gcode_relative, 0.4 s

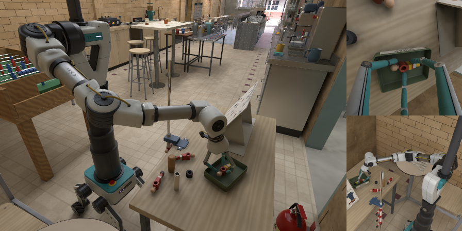R 709 100 33, 15 29 -94, 69 65 31, 45, tips 0 -30 200, 24 14 199, -25 14 199. Base. Camera 871 -547 661, -48 72 -50, 83 56 2

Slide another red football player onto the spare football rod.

G91 G1 X-18.2 Y-1.2 Z38.8 A-4.4 B-3.2 C15.8 S44.4
M100 (thumb) 0.0 0.9 0.2
